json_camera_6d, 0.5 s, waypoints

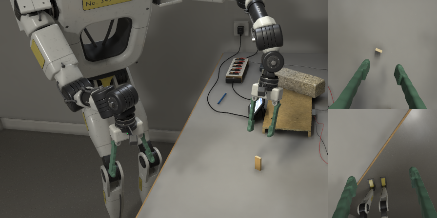R -105 184 1399, 8 86 50, -88 29 -37, 124. L 346 74 1525, -10 96 27, -81 -23 54, 60. Camera 936, -10 -88 -46
{"right": {"position": [-0.105, 0.184, 1.399], "rotation": [0.461, 0.412, -0.786, -0.884, 0.290, -0.366], "gripper": 0.124}, "left": {"position": [0.346, 0.074, 1.525], "rotation": [-0.582, 0.162, -0.797, -0.807, -0.235, 0.542], "gripper": 0.060}}

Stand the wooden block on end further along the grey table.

{"right": {"position": [-0.105, 0.184, 1.399], "rotation": [0.461, 0.413, -0.786, -0.884, 0.291, -0.366], "gripper": 0.124}, "left": {"position": [0.335, 0.126, 1.520], "rotation": [-0.749, 0.040, -0.662, -0.641, -0.294, 0.708], "gripper": 0.060}}
